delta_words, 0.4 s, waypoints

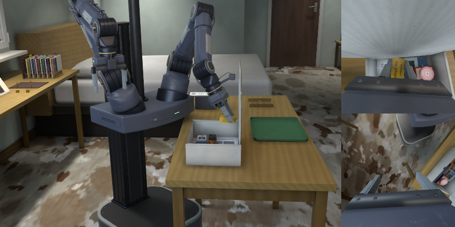R -239 349 1488, 0 100 0, 90 0 44, 100. L 227 509 1564, 48 87 -15, -30 0 -95, 33. Base. Camera 643, -1 30 96, 100 4 0

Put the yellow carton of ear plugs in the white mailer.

R right 0 L left 8 down 52 near 55 ccw 9 close 2 B500500500
